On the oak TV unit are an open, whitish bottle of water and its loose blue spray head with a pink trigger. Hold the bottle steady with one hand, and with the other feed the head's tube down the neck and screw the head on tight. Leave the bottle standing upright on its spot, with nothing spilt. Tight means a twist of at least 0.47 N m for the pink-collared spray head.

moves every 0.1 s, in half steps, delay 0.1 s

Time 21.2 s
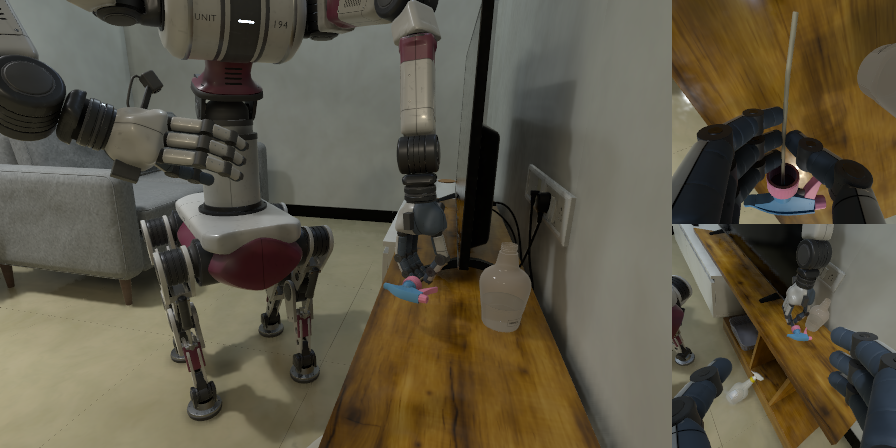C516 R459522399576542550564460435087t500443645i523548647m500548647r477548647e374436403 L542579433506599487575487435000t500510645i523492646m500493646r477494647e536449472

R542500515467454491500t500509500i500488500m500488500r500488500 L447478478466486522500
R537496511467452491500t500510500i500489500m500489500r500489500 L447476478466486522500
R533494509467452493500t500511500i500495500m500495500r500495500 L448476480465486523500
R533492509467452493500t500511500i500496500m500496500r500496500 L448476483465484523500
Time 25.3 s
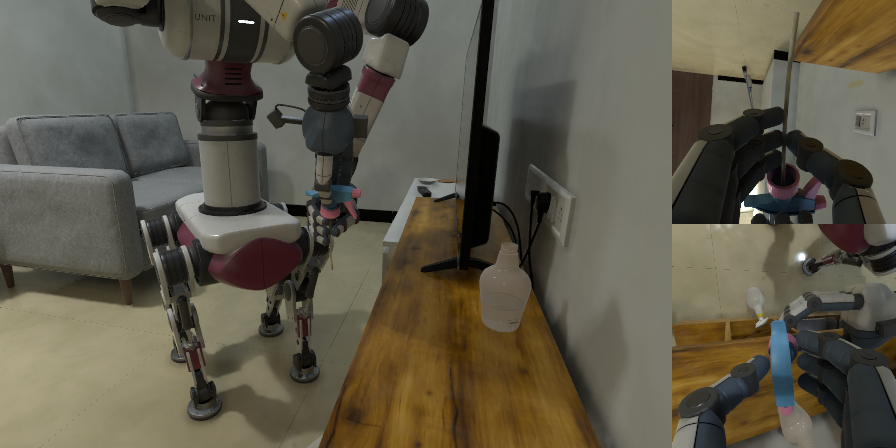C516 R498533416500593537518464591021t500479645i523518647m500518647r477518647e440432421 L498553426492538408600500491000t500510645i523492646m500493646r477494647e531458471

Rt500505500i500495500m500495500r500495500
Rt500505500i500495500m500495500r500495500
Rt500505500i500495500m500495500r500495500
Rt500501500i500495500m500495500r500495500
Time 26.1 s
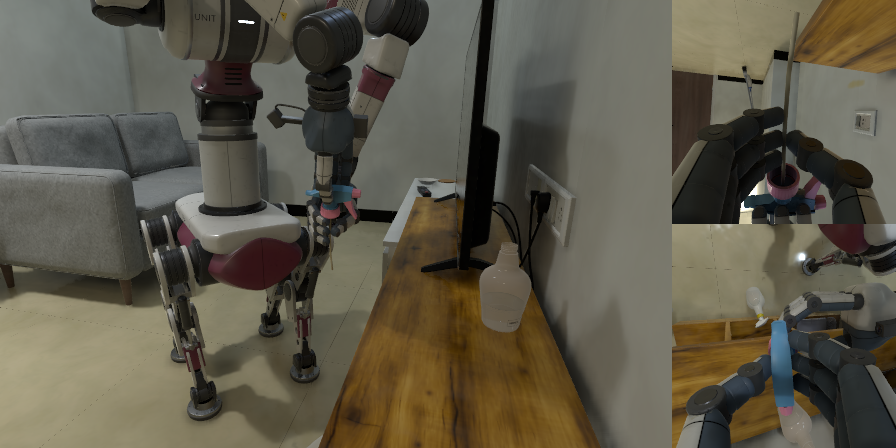C516 R498533416500593537518464591009t500485644i523512646m500512646r477512646e440432421 L498553426492538408600500491000t500510645i523492646m500493646r477494647e531458471

Rt500522489
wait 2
Lt500496498i500502499m500503498r500502499
Lt500499500i500501500m500501500r500501500
Lt500502500i500498500m500499500r500498500
Lt500503500i500497500m500497500r500497500
Lt500504500i500496500m500496500r500496500
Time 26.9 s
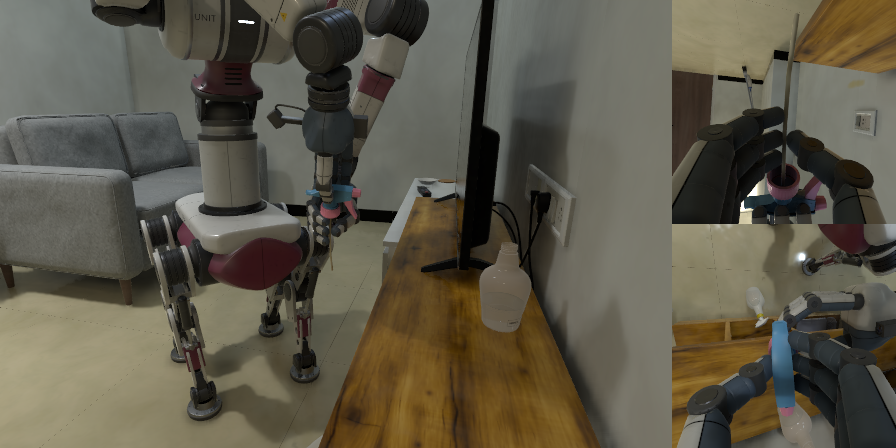C516 R498533416500593537518464591009t500485644i523512646m500512646r477512646e440432421 L498553426492538408600500491002t500512646i523491646m500492647r477493647e531458471

Lt500507500i500492500m500492500r500490500
Lt500508499i500492500m500491500r500490500
Lr500492500
hold
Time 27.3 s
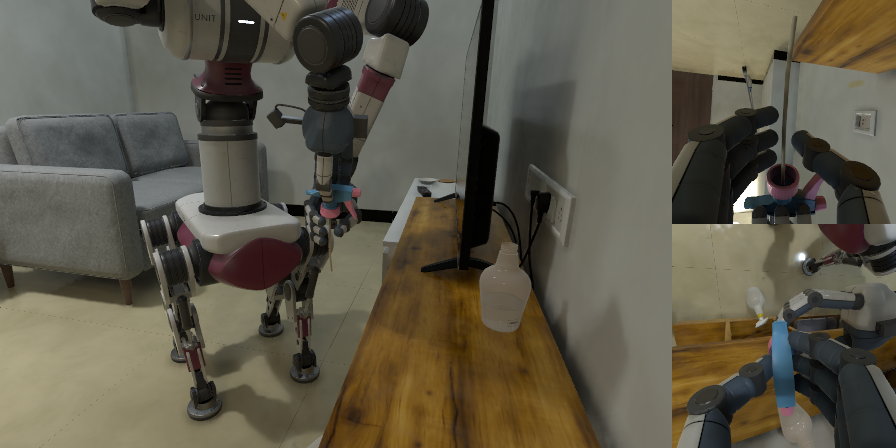C516 R498533416500593537518464591009t500486644i523512646m500512646r477512646e440432421 L498553426492538408600500491014t500517645i523485646m500486646r477485647e531458471

Lt500501500m500498500
L501498507t500507500i500492500m500492500r500492500
L506494521t500515500i500484500m500484500r500484499
L513490536t500523500i500477500m500477500r500477500
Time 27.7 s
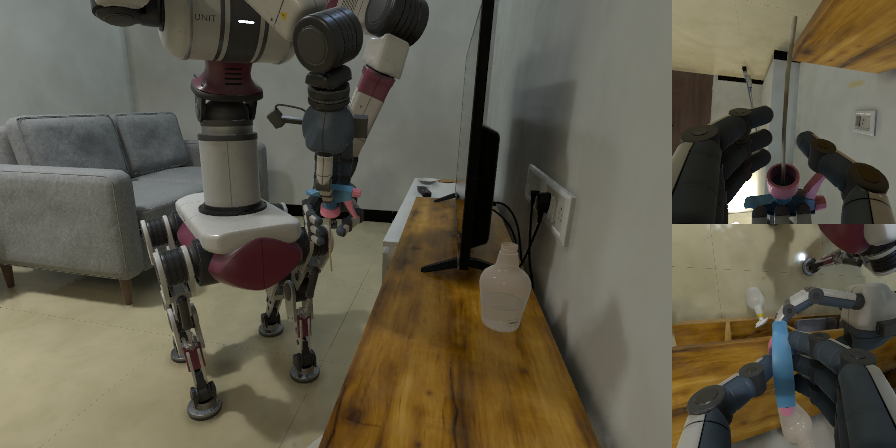C516 R498533416500593537518464591009t500486644i523512646m500512646r477512646e440432421 L498553427492538408600500491027t500523645i523478646m500478646r477478647e532457471

L520486548t500527500i500473500m500473500r500473500
L528488552500496500500t500529500i500472500m500472500r500472500
L536494548499490498500t500531500i500476500m500474500r500477500e529506520
L549506535499482498500t500525500i500478500m500478500r500478500e530520525
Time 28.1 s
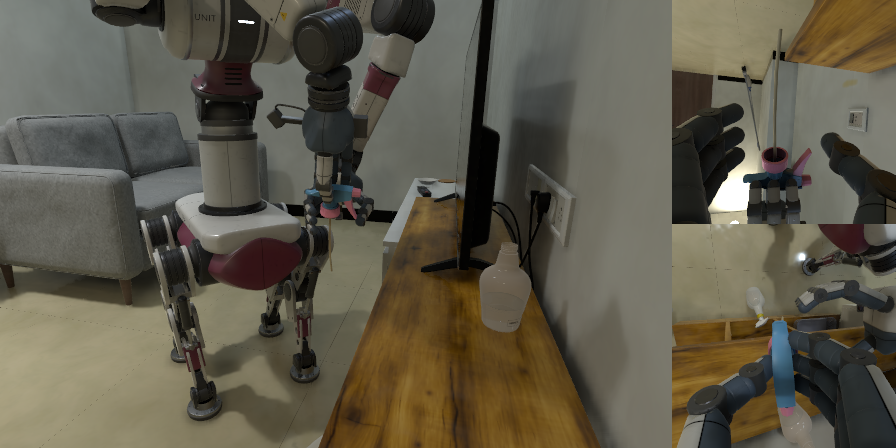C516 R498533416500593537518464591009t500486644i523512646m500512646r477512646e440432421 L503550437494538408600500493087t500552646i523447647m500447647r477447647e537457474

L559520517497472500500r500486500
R499490498497492500500 L568530499497464500500i500491500m500491500r500490500
R498470497492480499500 L572534491497458500500t500506499i500495499m500495499r500495499
R498446497486464498500 L574534490498456497500
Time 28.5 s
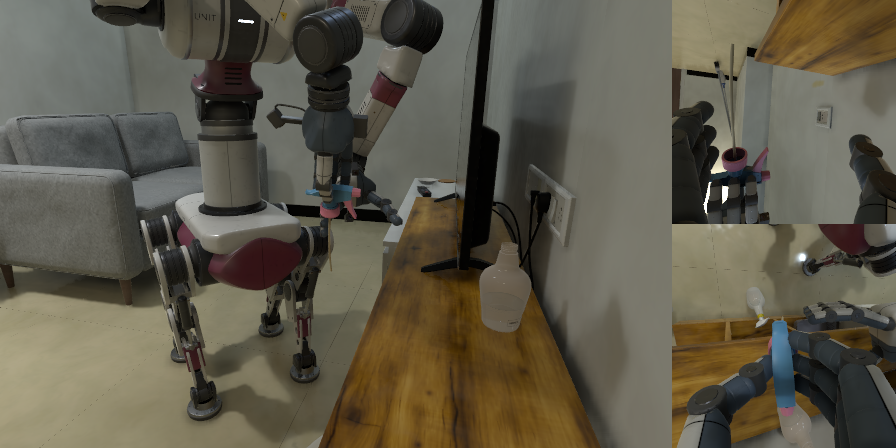C516 R498532416498594535514465593009t500486644i523512646m500512646r477512646e440429421 L517555439514536408599499515126t500572646i523428647m500428647r477428647e541464479

R495426497482450496500 L572536491498458497500m500499500
R493414495479442493500 L574538490499458498500i500499500
R493406495480438491500 L573536488497458500500e509538521
R492410493481440489500 L570534488497460500500e506538521
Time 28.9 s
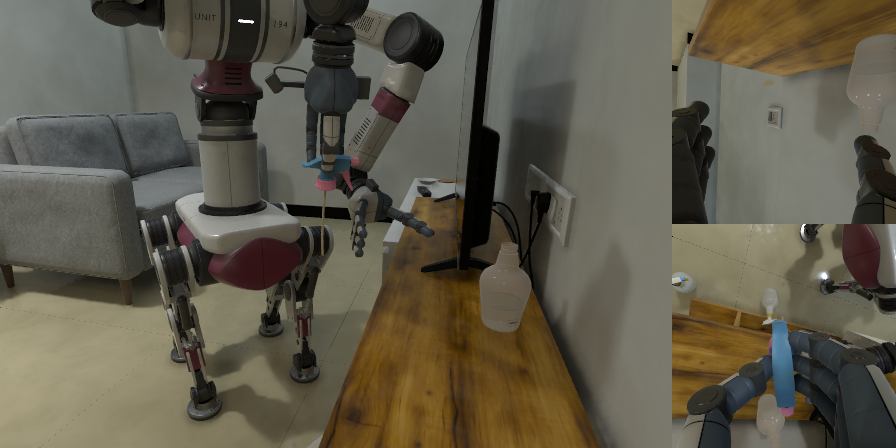C516 R497516414492598520478479595009t500486644i523512646m500512646r477512646e438412426 L533563437542534416590499544126t500576645i523426646m500426647r477426646e543472483

R492418493484444490500 L567532491499462498500
R493428495486452488500 L561530490499464498500
R493438498490460490500 L555526489499468498500
R495452497493468491500 L549524491500472500500
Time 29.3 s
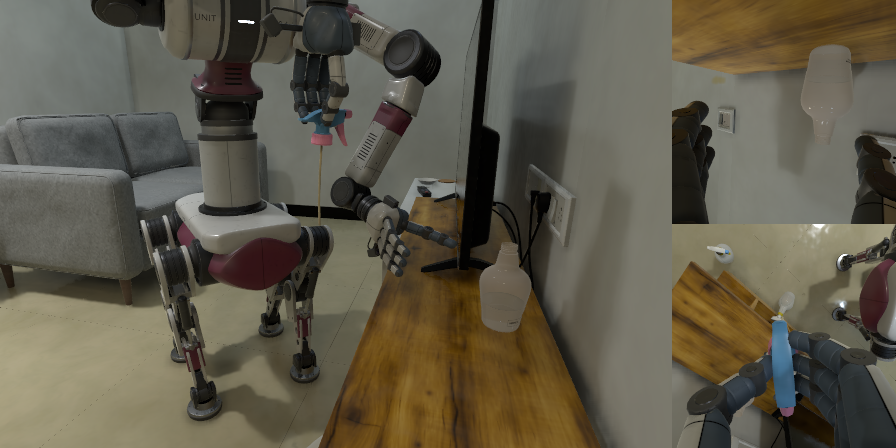C516 R495499413495600505442493581009t500486644i523512646m500512646r477512646e432399429 L547569435564532430574499567126t500576645i523426646m500426647r477426646e542479485

R496464495495474494500 L543522494500474500500
R498476497496484495500 L538518493498478501500
R500488500499492498500 L533516494498482501500
R500496500500498500500 L528512493500484500500
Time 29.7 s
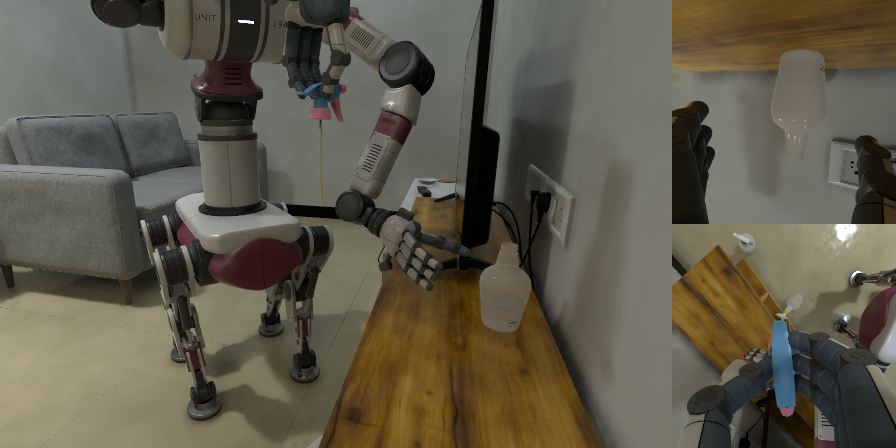C516 R495492412499600501430499571009t500486644i523512646m500512646r477512646e428395430 L557574433575531442561500579126t500576645i523426647m500426647r477426646e540483486

R500500500 L520512497500488500500
L513506497500492500500
hold
hold
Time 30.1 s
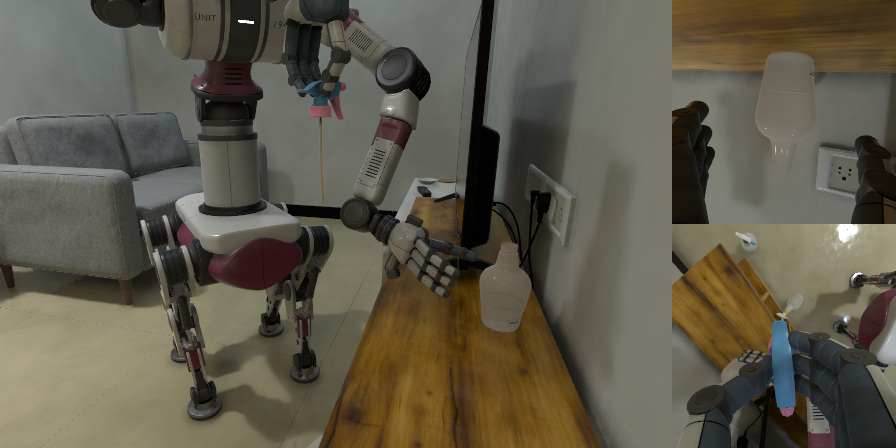C516 R495492412499600501429499571009t500486644i523512646m500512646r477512646e428395430 L561575433580531448554500584126t500576645i523426647m500426647r477426646e538485487

hold
L518506491t500491500i500509500m500508500r500505500
L535510480t500487500i500512500m500512500r500510500
L544516472i500511500m500511500r500512500
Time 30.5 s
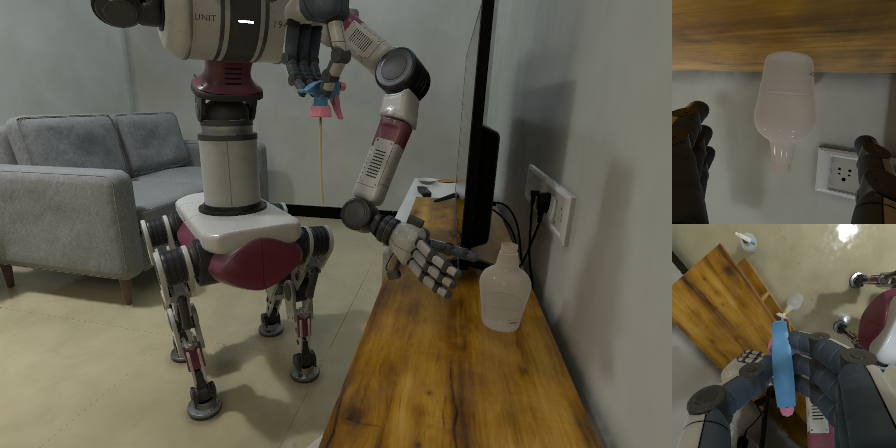C516 R495492412499600501429499571009t500486644i523512646m500512646r477512646e428395430 L563576431580531448554500584123t500572645i523431647m500431647r477429647e538486487

L548518470t500494500i500499500m500501500r500504500
L548516470t500497501i500501500m500501500r500501500
L540514473498502501500t500502500i500503500m500502500r500503500
L532512480t500499500i500504500
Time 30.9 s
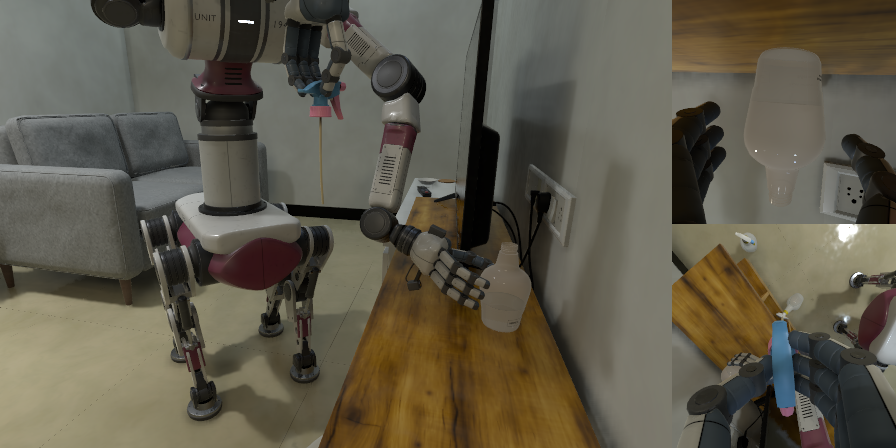C516 R495492412499600501429499571009t500486644i523512646m500512646r477512646e428395430 L573580425580531448554500584109t500564646i523436647m500437647r477437647e535490488

L524510486500500500500t500497499i500503500m500503499r500504500
L514506492t500498500i500501500m500500499r500501500
Lt500490502i500505501m500504501r500505501
Lt500499500i500501500m500501500r500501500
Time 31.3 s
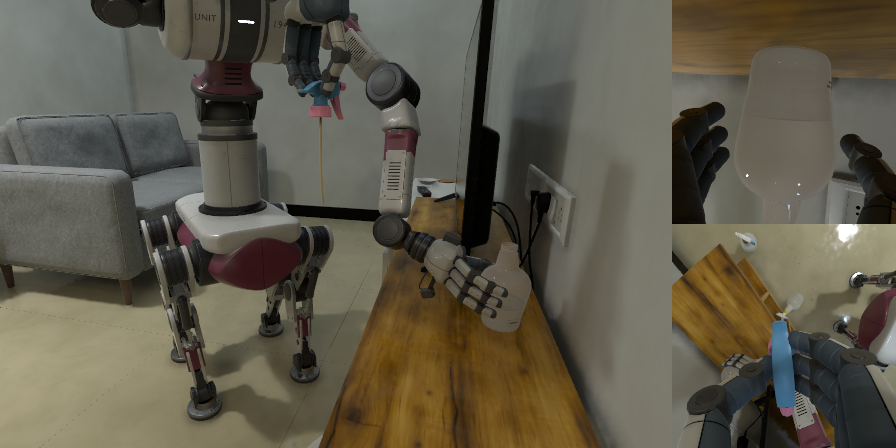C516 R495492412499600501429499571009t500486644i523512646m500512646r477512646e428395430 L577581422580531448555500584104t500562645i523440647m500440647r477440647e533493489

Lt500493501i500503501m500505501r500504501
Lt500501498i500501499m500501499r500502499
Lt500499498i500502499m500503499r500503499
Lt500499499i500502499m500503499r500503499
Lt500497500i500504500m500505500r500505500
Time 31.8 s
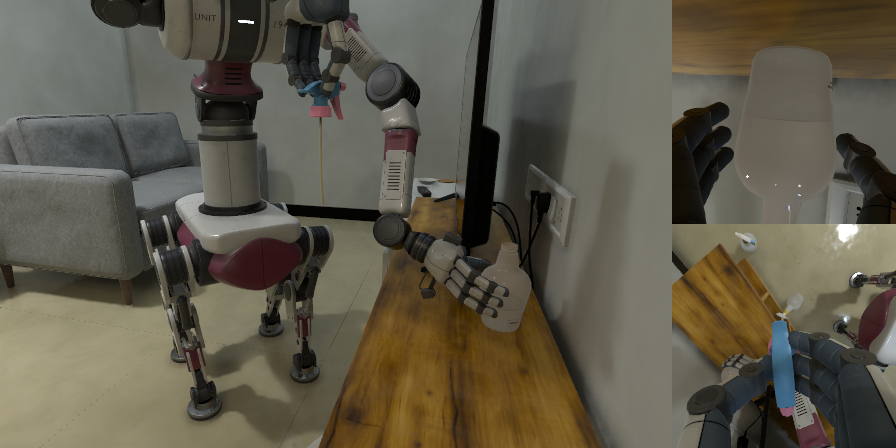C516 R495492412499600501429499571009t500486644i523512646m500512646r477512646e428395430 L577581422580531448555500584096t500558645i523443647m500444647r477445647e533493489

Lt500497500i500505500m500506500r500506500
Lt500496500i500505500m500506500r500506500
Li500505500m500505500r500505500
Lt500497500i500505500m500506500r500505500
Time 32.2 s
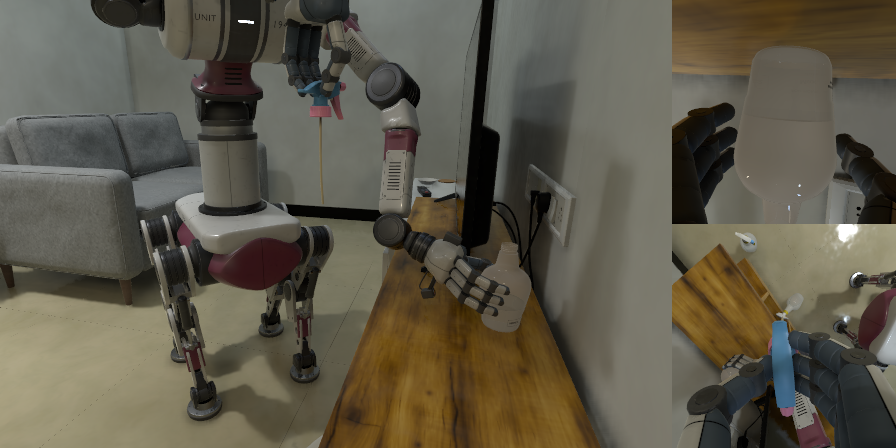C516 R495492412499600501429499571009t500486644i523512646m500512646r477512646e428395430 L577581422580531448555500584085t500554645i523449647m500452646r477452646e533493489

Lt500497500i500505500m500506500r500505500
Lt500496500i500505500m500501500r500505500
Lt500501500i500505500r500501500
Lt500501500i500505500
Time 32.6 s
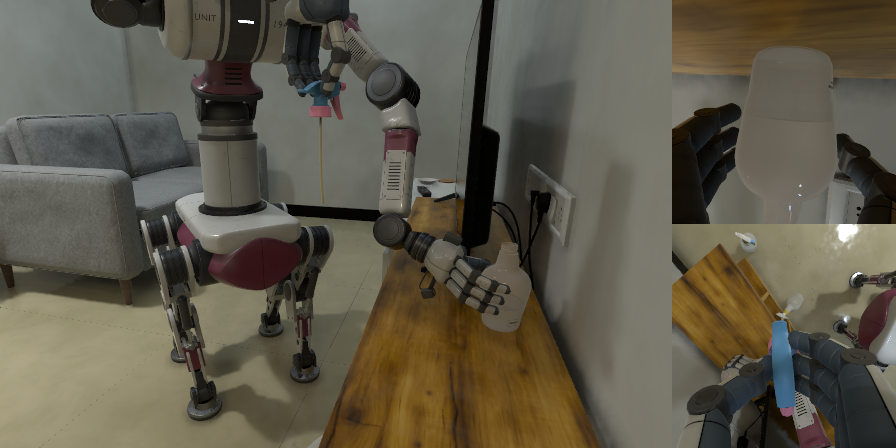C516 R495492412499600501429499571009t500486644i523512646m500512646r477512646e428395430 L577581422580531448555500584082t500553645i523455647m500453646r477455646e533493489

Li500505500
Li500505500
Li500505500
Lt500489500i500503500m500504500r500504500
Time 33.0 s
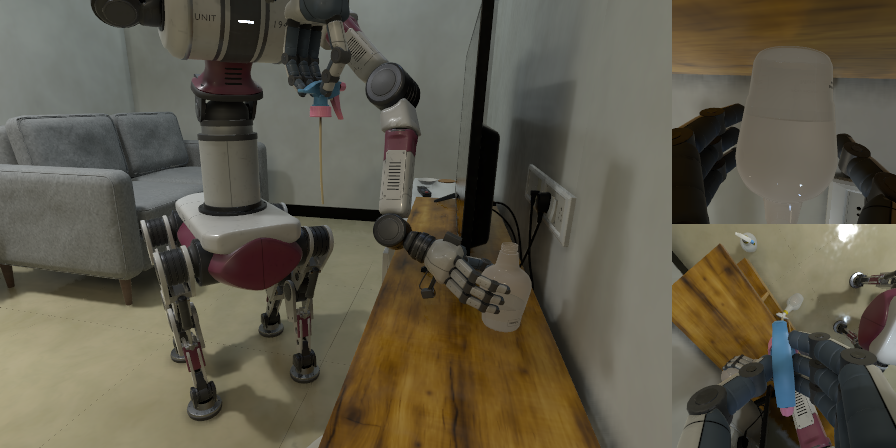C516 R495492412499600501429499571009t500486644i523512646m500512646r477512646e428395430 L577581422580531448555500584083t500554645i523459647m500453646r477455646e533493489

Lt500480499i500506499m500508500r500508500
Lt500474498i500509499m500511500r500511500
Li500511499m500511500
Lt500478498i500513498m500513499r500513499
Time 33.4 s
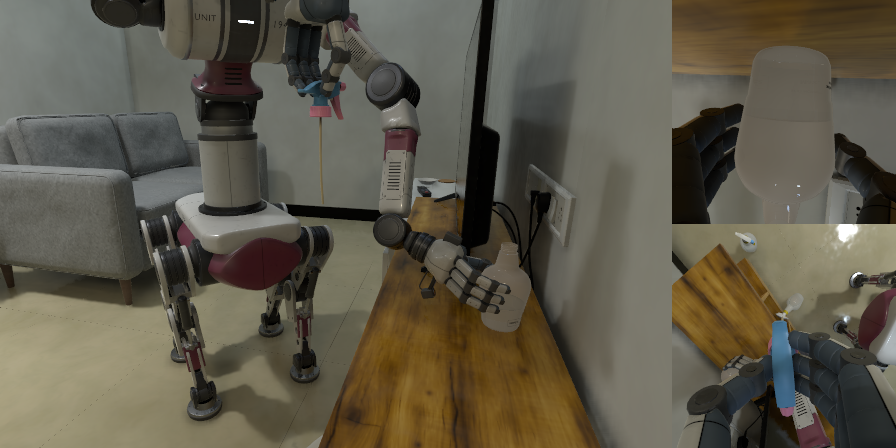C516 R495492412499600501429499571009t500486644i523512646m500512646r477512646e428395430 L577581422580531448555500584075t500548645i523459647m500455647r477456647e533493489

Li500514498m500513499r500514499
Lm500513499
hold
L497490502
